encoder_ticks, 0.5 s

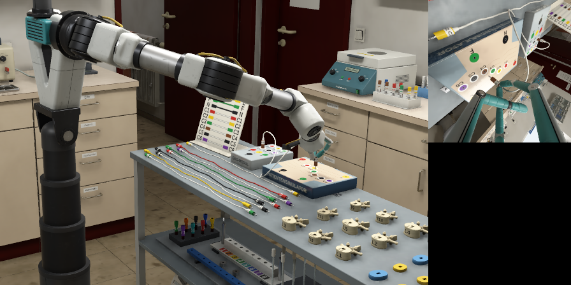R joints 67 67 -86 82 123 -25 -49, 712 -408 107, 66 46 -60, 49 34 80, 33, tips 0 53 154, 7 3 198, -7 3 198. Torso joints 486. Base. Camera -837 -1829 763, 60 75 -28, 79 -62 2
2806,2807,1067,2976,3446,1769,1490,33,0,53,154,7,3,198,-7,3,198,486,0,0,2048

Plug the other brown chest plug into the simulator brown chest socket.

2795,2802,1073,2968,3451,1771,1480,18,0,53,154,-3,3,195,3,3,195,486,0,0,2048
